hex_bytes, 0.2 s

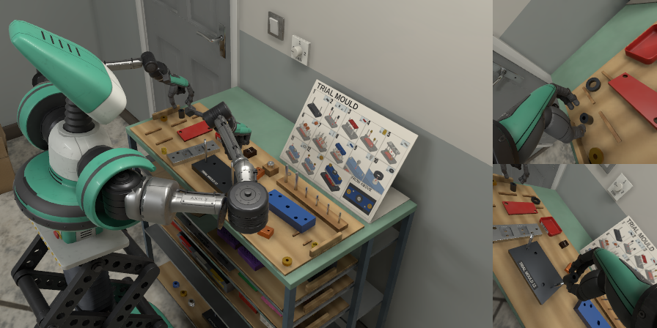R -40 960 1316, 0 100 0, 46 0 89, 15, tips 15 33 124, 24 63 125, 6 61 125, -10 42 56, -22 42 51. L -245 1053 1755, 0 100 -1, -85 0 -53, 40, tips 15 -19 124, 24 -74 125, 6 -74 125, -10 -40 66, -22 -39 60. Base. Camera 1121, 0 61 79, 100 0 0

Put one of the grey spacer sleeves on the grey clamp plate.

8077DD82D7D97F4800FEF80080080080080080080080080080080080080080080080080080080080080094E800800800800800800800800800800800800800800800800800800
